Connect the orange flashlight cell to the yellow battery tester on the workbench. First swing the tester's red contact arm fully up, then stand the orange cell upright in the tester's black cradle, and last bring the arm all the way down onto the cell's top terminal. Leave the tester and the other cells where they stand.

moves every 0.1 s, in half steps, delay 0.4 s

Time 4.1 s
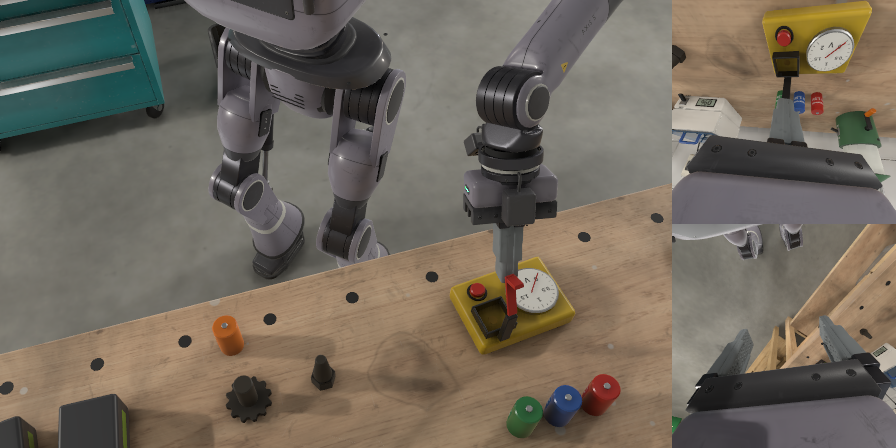C554 R446614435499600500587500450094e392574482 L544668352504587450600500508000e583605436

hold
hold
L492496517
L483492533
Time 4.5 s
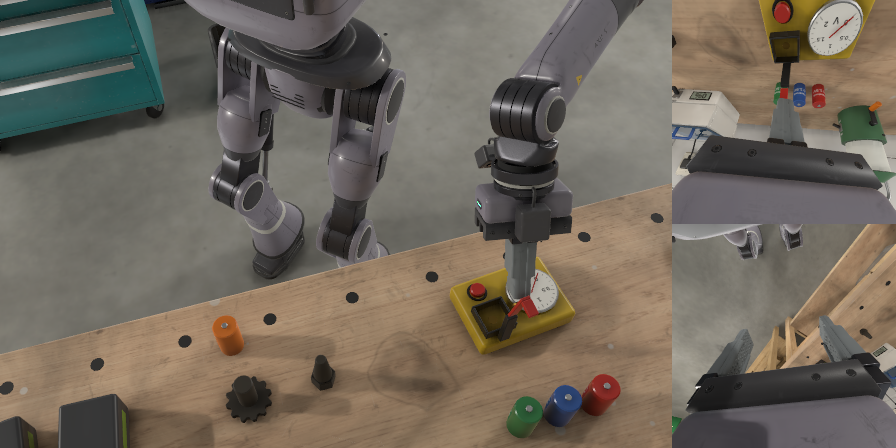C554 R446614435499600500587500450094e392574482 L546666346504587450600500508000e583609433

L466490536502500500500
L455494527
L470500514e504524491
L489500504e508540491
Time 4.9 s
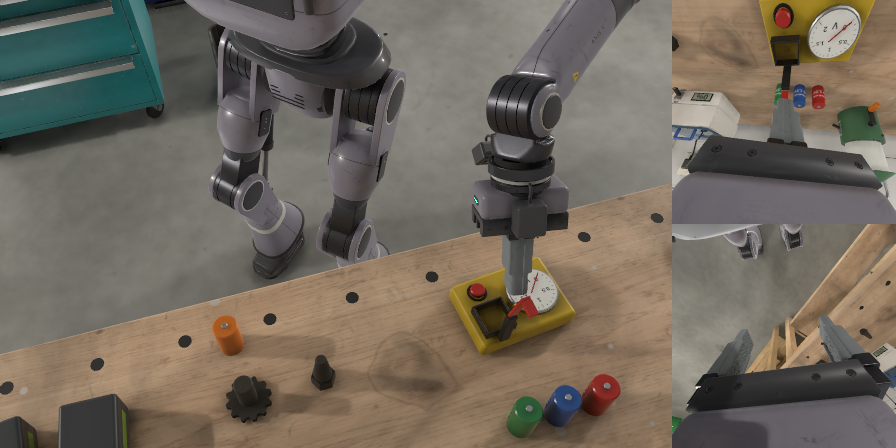C554 R446614435499600500587500450094e392574482 L545666348504587450600500508000e583608434

Le509546494
Le508546493
Le505536495
L500502500e501528494
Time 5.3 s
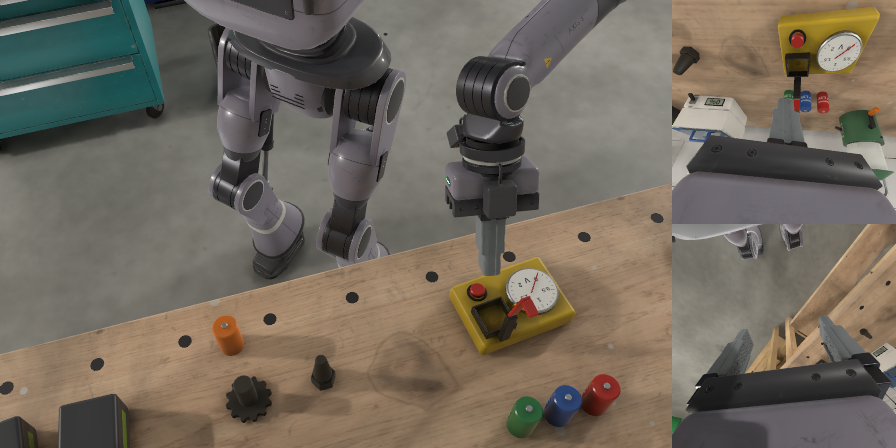C554 R446614435499600500587500450094e392574482 L538665353504587451600500508000e583608434

Le501528494
hold
Le501520496
hold
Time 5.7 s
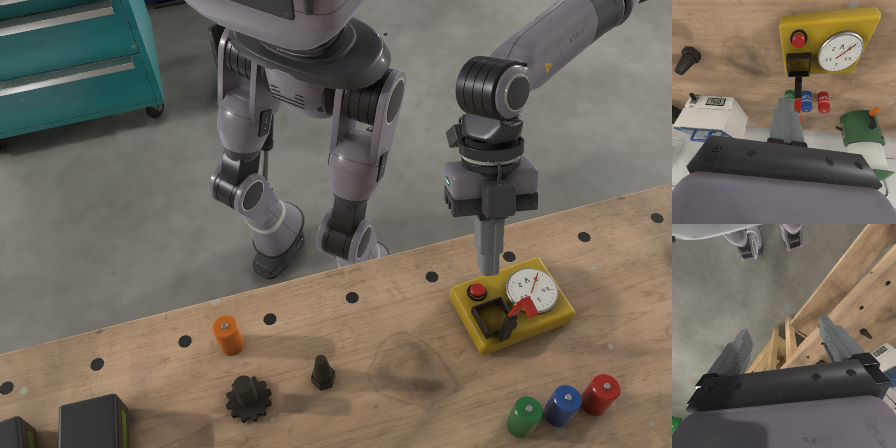C554 R446614435499600500587500450094e392574482 L538665353504587451600500508000e585617433

L498498500e499518494
R500500500 Le499514496
hold
Le501512496
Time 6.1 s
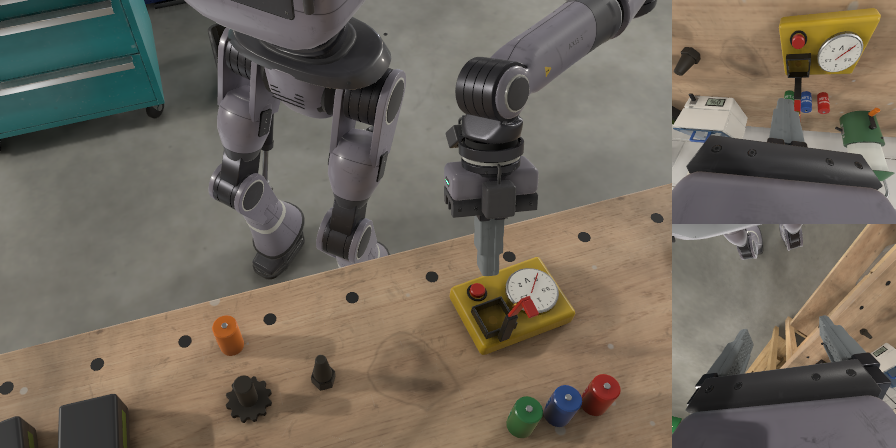C554 R446614435499600500587500450094e392574482 L538665353503587451600501508000e586622432

hold
L496498499500500500540
L470502498502500498540
L432504492502500500540
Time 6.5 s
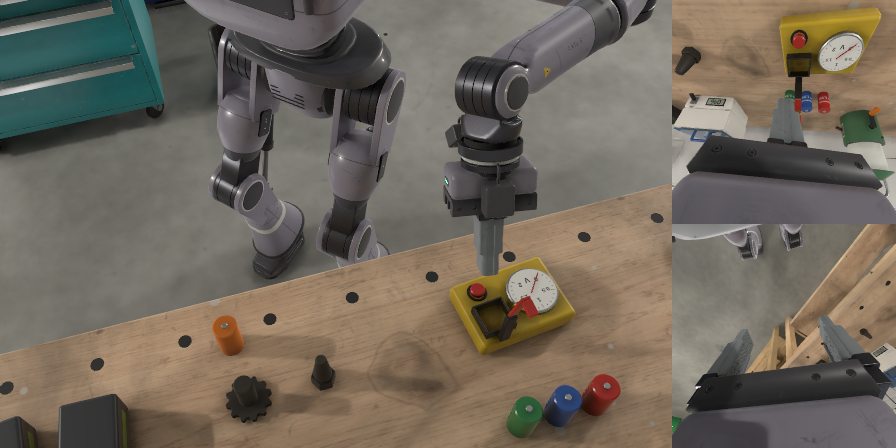C554 R446614435499600500587500450094e392574482 L538665353504587451600500508000e585625432

Re500498500 L408506489502500500540e453520431
L402508488502498500522
L400504487
L400508489502500498500
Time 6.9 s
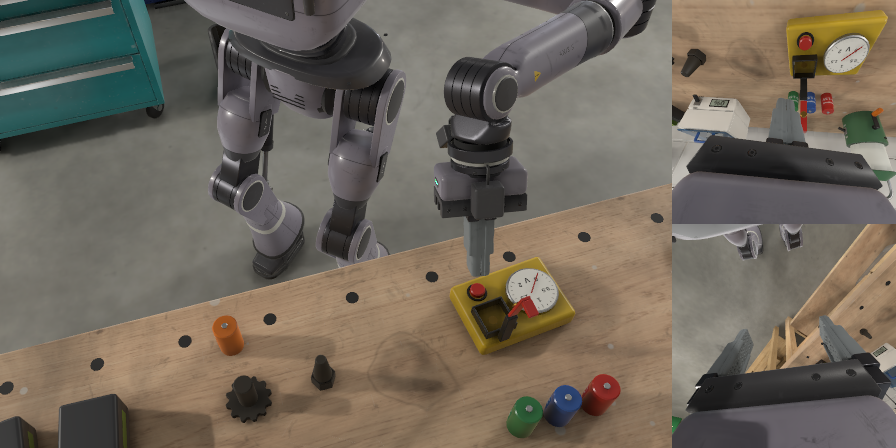C554 R446614435499600500587500450094e392574482 L533665353504587452600500508015e584627429

L402506488502500500500
L402506488502500500500
L404506488502500500500
L402506488502500500500
